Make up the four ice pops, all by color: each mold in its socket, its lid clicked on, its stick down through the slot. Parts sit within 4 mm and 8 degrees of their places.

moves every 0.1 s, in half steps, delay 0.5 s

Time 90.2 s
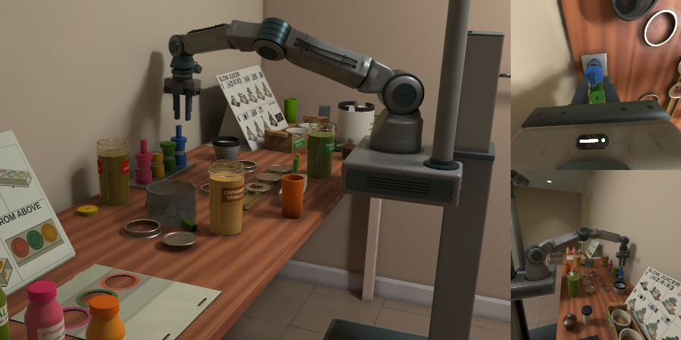C517 R447611744500600500592500462028e514542688

R558490559
R546504545
R525508526
R510506512
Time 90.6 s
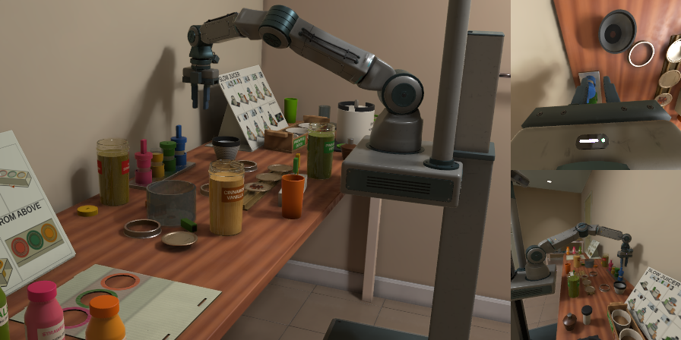C517 R461604758500600500592500462028e518533692

hold
hold
hold
B499500502
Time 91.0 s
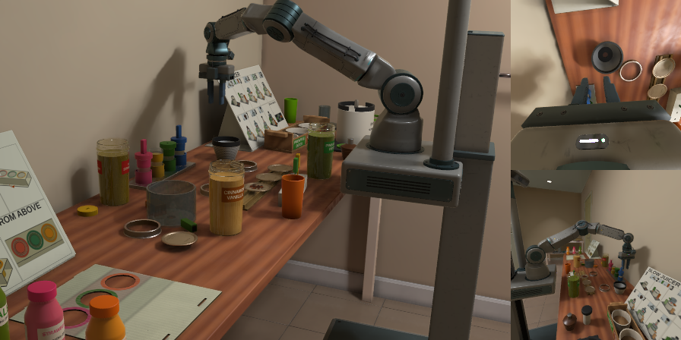C517 R472603769500600500592500462028e521530697

B497500510
B495500522
R499498496 B492500536
B489500547
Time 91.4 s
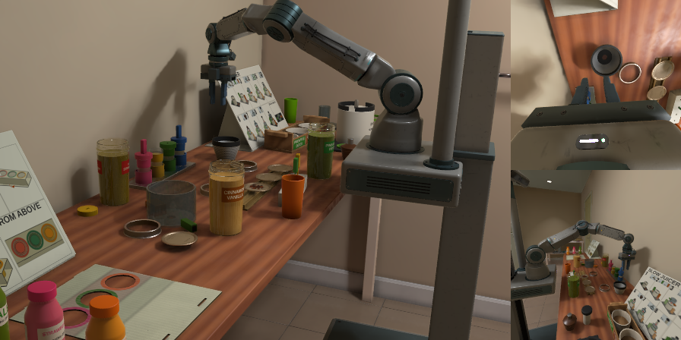C517 R472604770500600500592500462028e521530698

R500498497500498500500 B487499557
R502500499 B485499565
R499500498 B483499571
B482499575
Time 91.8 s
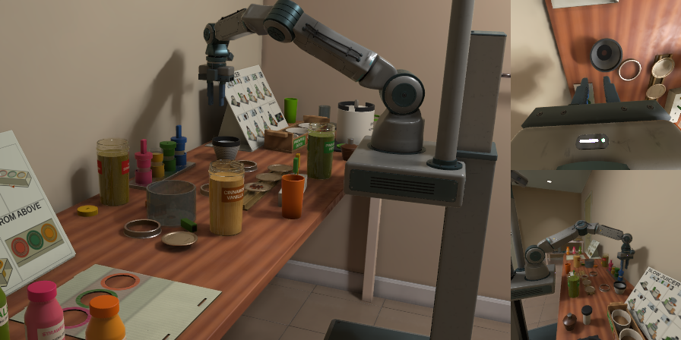C517 R470604764500600500594500465028e522530695

B481499579
R500500500 B481498581
B481498581
B482498578
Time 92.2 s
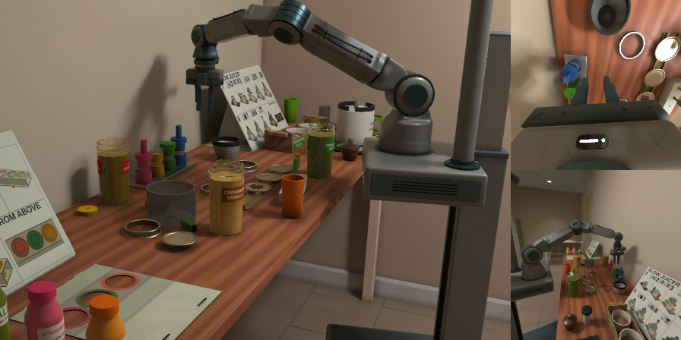C517 R463604735500600500598500483028e525529678

B483498573
B484499567
B485499559
R500500502 B488499550
